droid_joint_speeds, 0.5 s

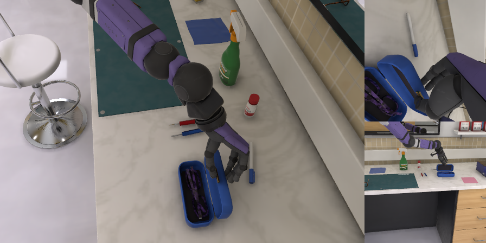R joints -33 38 46 -6 -48 -63, 585 381 102, 53 -25 -81, 5 96 -26, 21, tips 15 30 122, 21 67 123, 4 65 123, -12 60 120, -28 62 108. Torso joints 481. Base. Camera 865 204 721, -57 15 -81, 21 98 4

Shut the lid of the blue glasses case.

[0.17, -0.14, 0.16, -0.42, 0.22, 0.32, 0.95, 0.000, 0.008, -0.003, -0.001, -0.004, -0.002, -0.001, -0.002, -0.002, 0.000, 0.000, 0.000, 0.000, 0.000, 0.000, 0.000, 0.000, 0.000, 0.000]
